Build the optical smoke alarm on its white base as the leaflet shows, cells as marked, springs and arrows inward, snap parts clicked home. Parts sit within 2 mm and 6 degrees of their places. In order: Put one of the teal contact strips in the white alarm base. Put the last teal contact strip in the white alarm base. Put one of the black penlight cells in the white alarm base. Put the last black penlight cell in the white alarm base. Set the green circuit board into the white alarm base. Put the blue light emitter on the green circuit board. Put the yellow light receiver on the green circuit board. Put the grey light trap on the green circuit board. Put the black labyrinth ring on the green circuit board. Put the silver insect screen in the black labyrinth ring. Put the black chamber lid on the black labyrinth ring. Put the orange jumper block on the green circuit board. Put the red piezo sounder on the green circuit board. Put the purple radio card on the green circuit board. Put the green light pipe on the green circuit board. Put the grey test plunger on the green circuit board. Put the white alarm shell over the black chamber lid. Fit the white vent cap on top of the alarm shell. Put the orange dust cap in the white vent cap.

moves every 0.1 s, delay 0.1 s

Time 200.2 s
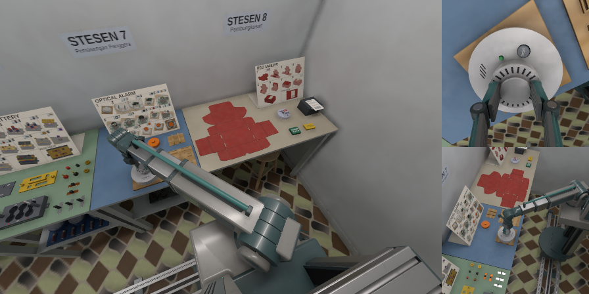C554 R390685355500600500599500483040e411627342

R500508500
R500508500500500500500
R500508500499500501500
R500506500
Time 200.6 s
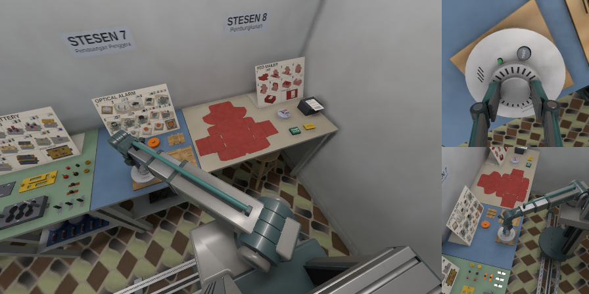C554 R390687355501600501599499483040e410629341

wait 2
R500504500
R500506500
R500508500
R500509500
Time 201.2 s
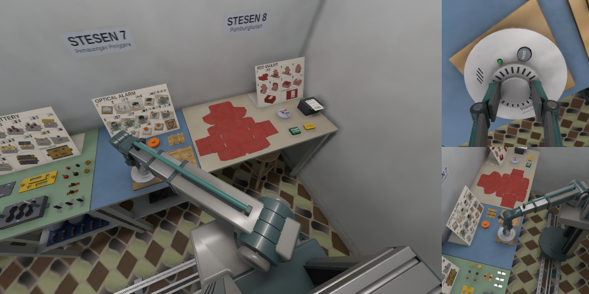C554 R389688355500600500599500483040e411630342

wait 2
R500506500
R500503500
R500501500
R500498500
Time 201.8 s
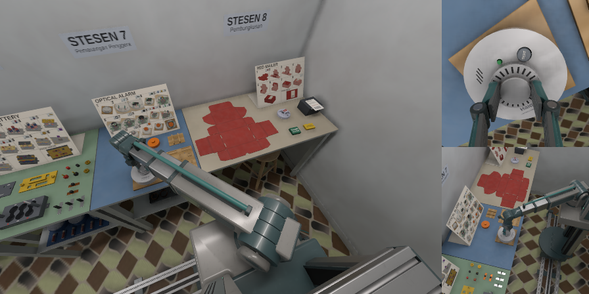C554 R390688355500600500599500483040e411630342

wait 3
R500498500500500500510
R500498500500500500507
hold
hold
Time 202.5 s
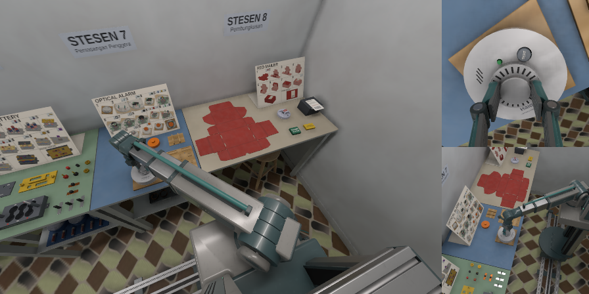C554 R390688355500600500599500483044e411630342

hold
hold
R500494502
R499483507
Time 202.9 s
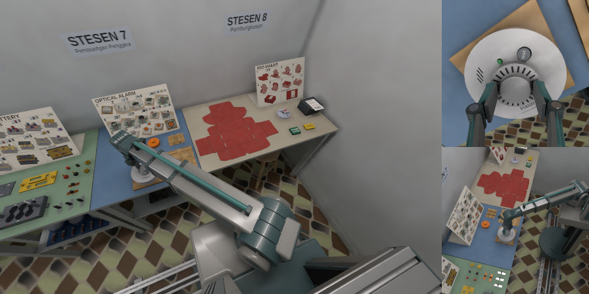C554 R390688355500600500599500483048e411630342

R498478521
R496482542
R495491560500500500486
R494498572
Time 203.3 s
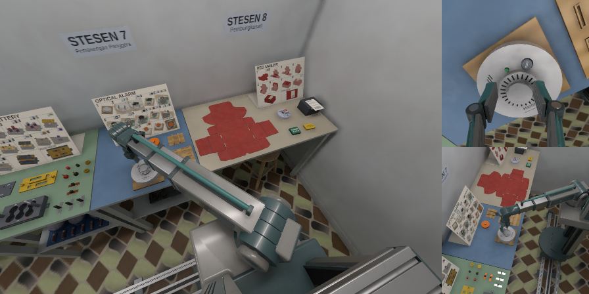C554 R389682364500600500599500483048e410625347

R494502575
R494504576
R494505574
R494507571
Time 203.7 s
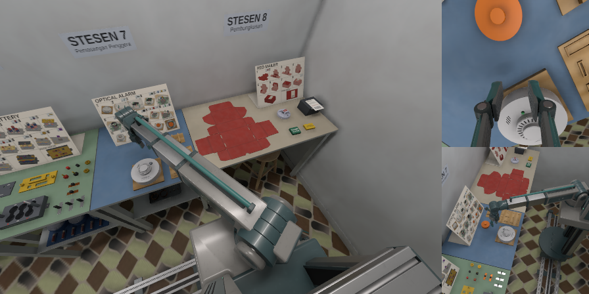C554 R387682389500600500599500483034e406625370

R495511559
R497517540
R499518521
R500513508
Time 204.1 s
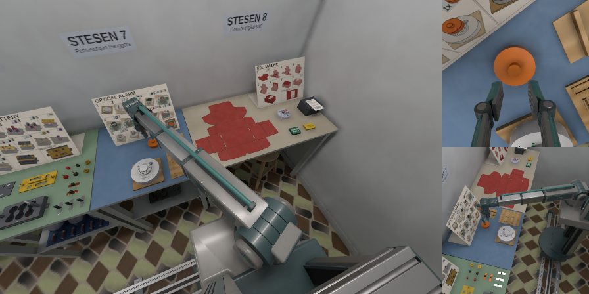C554 R385687408500600500599500483034e403629391

R500507503
hold
hold
hold
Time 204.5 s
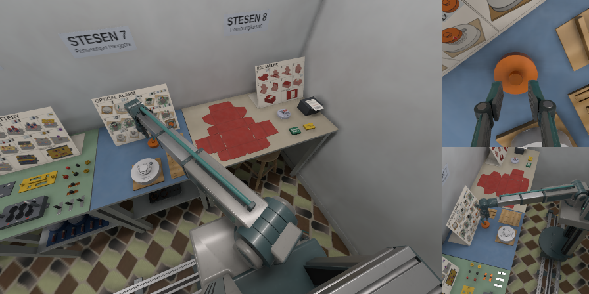C554 R385689409500600500599500483034e403631391

R500509499
R500517499
R500522499
R500521500
R500516500
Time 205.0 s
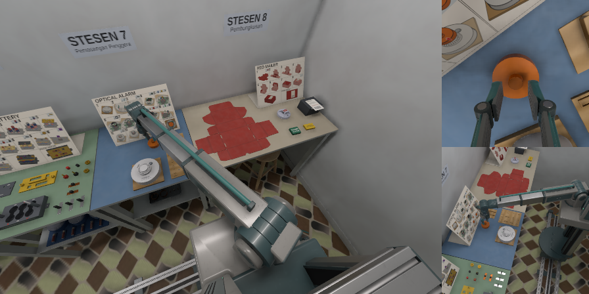C554 R385693409500600500599500483034e403635391

R500510500
R500505500
hold
hold
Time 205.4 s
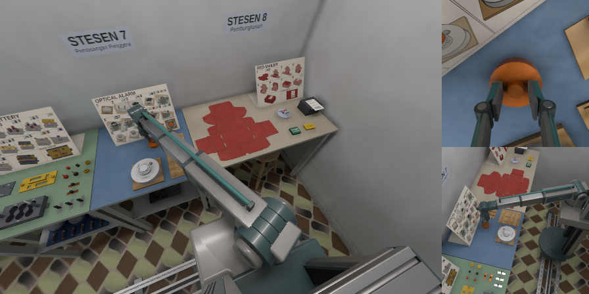C554 R385698409500600500599500483034e403638391

R500501500500500500476
hold
hold
hold
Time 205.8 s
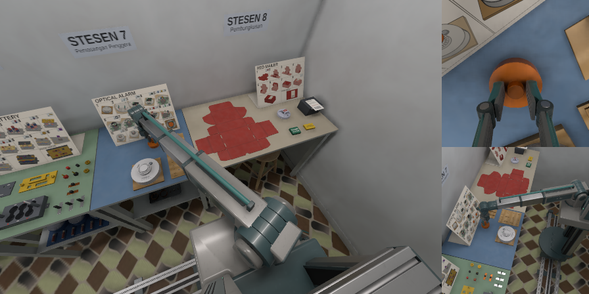C554 R385698409500600500599500483021e403639391

hold
hold
hold
hold
R500486500
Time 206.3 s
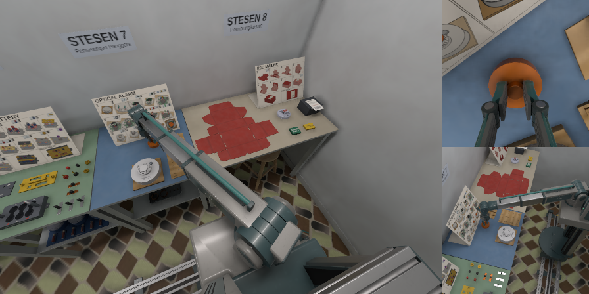C554 R385698409500600500599500483021e403639391

R500470499
R501451496
R501442489
R503453469
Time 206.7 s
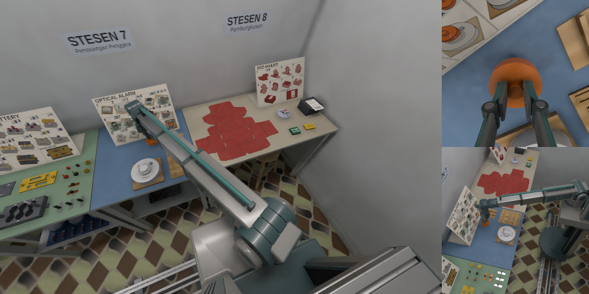C554 R385684408500600500599500483021e403627390

R504470448
R506486432
R506493427
R506495426
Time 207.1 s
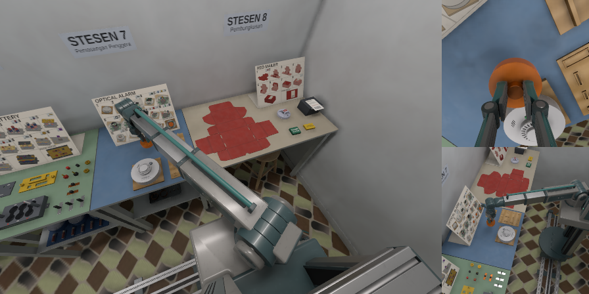C554 R387677391500600501599500483021e405620377

R506496426
R506499428
R506502434
R504509451
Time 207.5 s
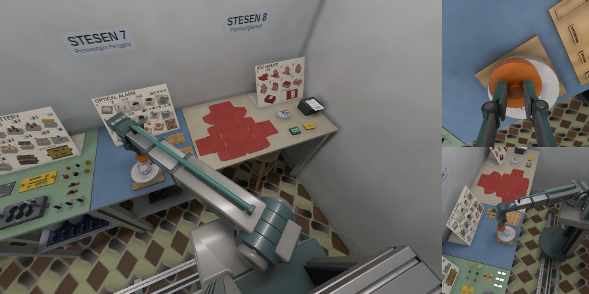C554 R389676366500600501599500483021e409619354

R503514468
R501515485
R500513494
R500508498
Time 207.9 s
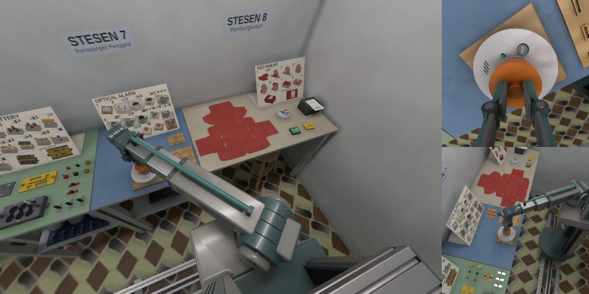C554 R390680355500600500599500483021e411622342

R500505500
hold
hold
hold
R500502500499500500500
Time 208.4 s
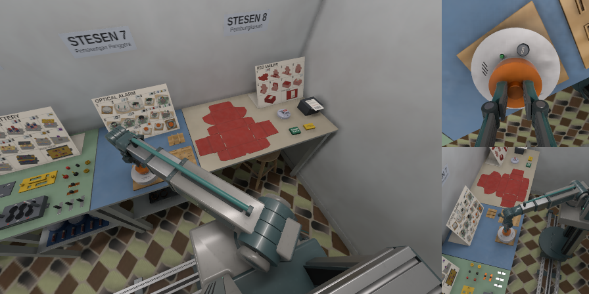C554 R390682355500600500599500483021e411624342

R500505500
R500507500
R500507500
R500507500
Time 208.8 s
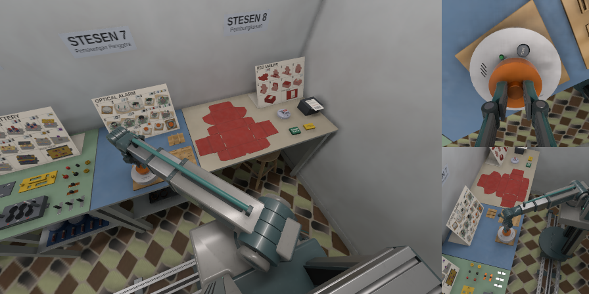C554 R390683355500600499599500483021e411625342

R500508500501500500500
R500507500
R500504500
hold
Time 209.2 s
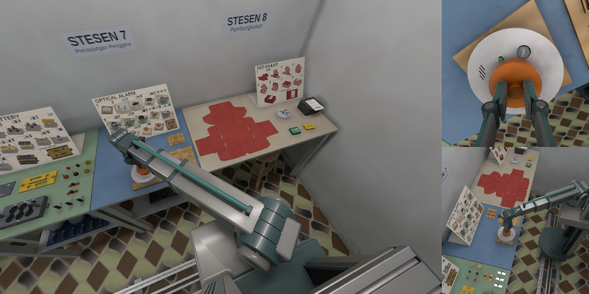C554 R389685355500600500599500483021e411627342

hold
R500503500
R500505500
R500506500
R500508500
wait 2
R500503500
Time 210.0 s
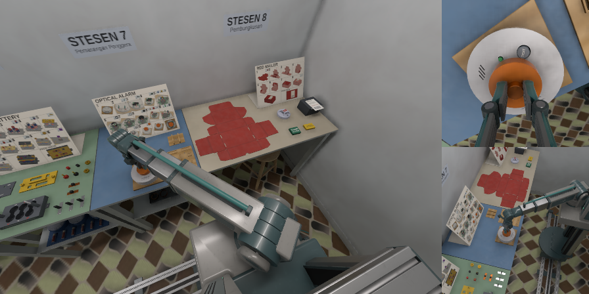C554 R389686355500600500599500483021e410628342

R500499500
hold
hold
hold
R500499500500500500510
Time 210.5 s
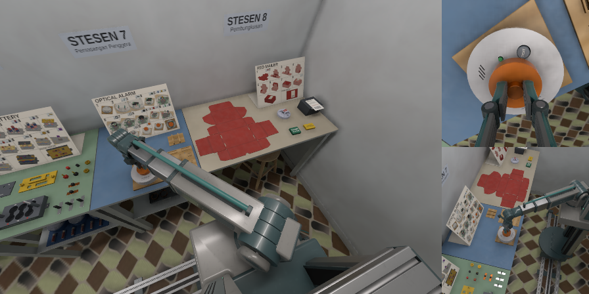C554 R390685355500600500599500483021e411628342

R500499500500500500505
hold
hold
R500494500
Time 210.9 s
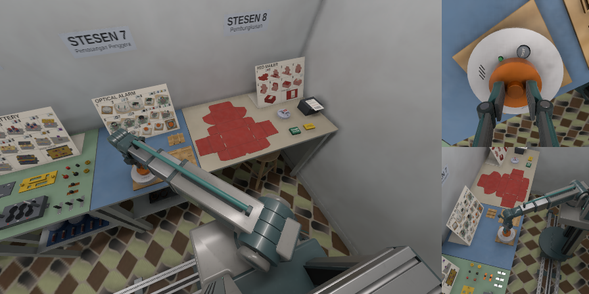C554 R390685355500600500599500483026e411627342

R500483500
R502467499
R504453498
R512446492
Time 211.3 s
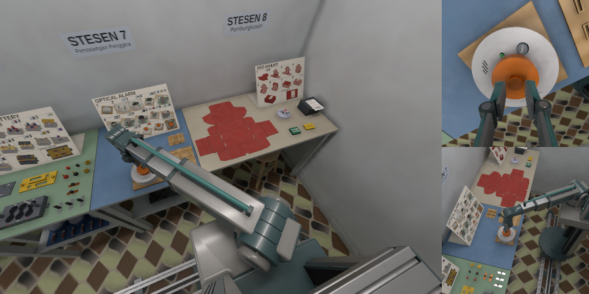C554 R390676355500600500599500483026e412620341

R523446485
R531455480500500500540
R532467480500500500540
R525481485500500500540
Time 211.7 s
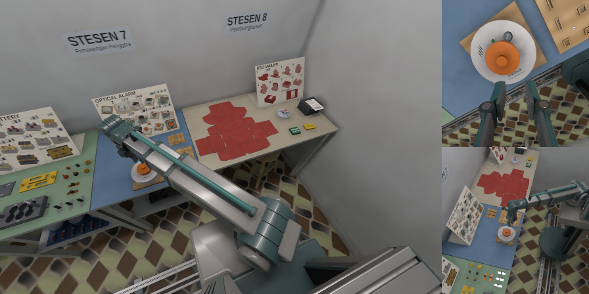C554 R399660349499600500599501483028e420606336

R514492492500500499540
R506497497500500499540
R501499499500500499540
R500500500500500500532
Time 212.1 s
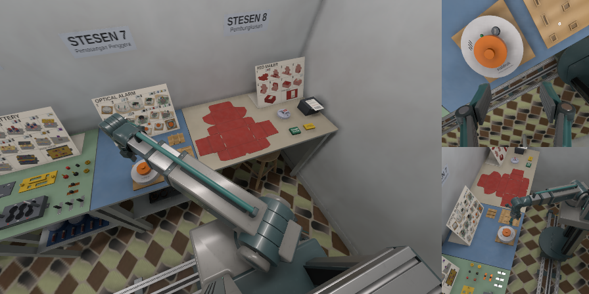C554 R402658347500600500599500483078e423604334

hold
hold
hold
hold
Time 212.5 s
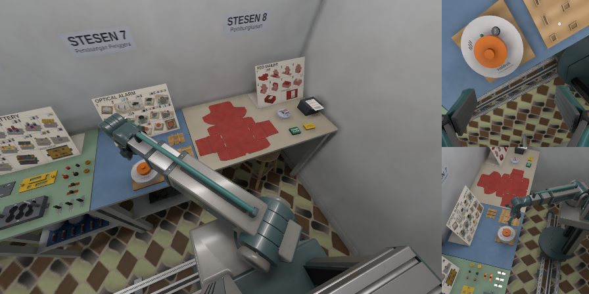C554 R402658347500600501599500483096e423604334

hold
hold
hold
hold
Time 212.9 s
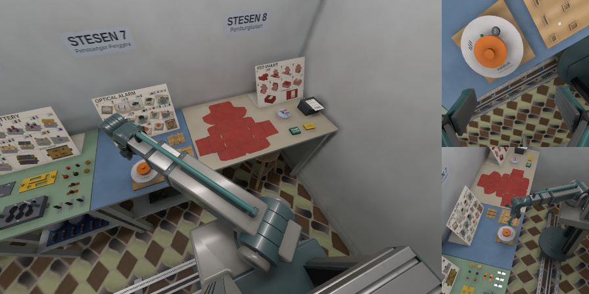C554 R402658347500600500599500483096e423604334

hold
hold
hold
hold
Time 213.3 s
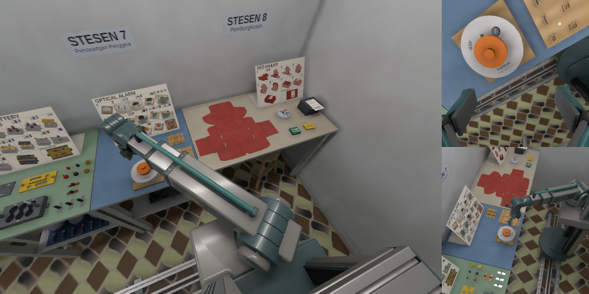C554 R402658347500600500599500483096e423604334

done
